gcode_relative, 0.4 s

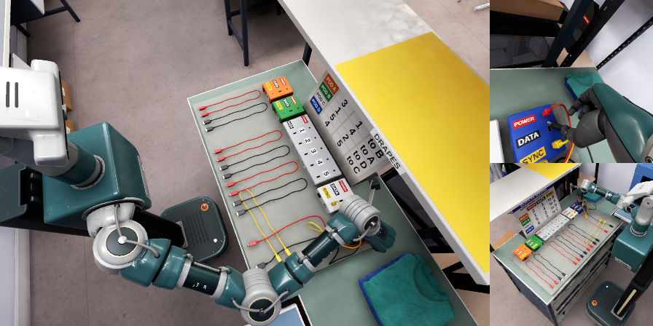R 692 -352 945, 4 3 -100, 66 -75 0, 9, tips 15 30 124, 15 65 125, 6 43 74, -10 40 66, -22 39 59. Base. Camera 334 -294 1723, 9 37 -92, 93 -36 -5

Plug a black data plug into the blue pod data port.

G91 G1 X-0.4 Y0.3 Z-8.0 A0.0 B0.0 C0.0 S9.6
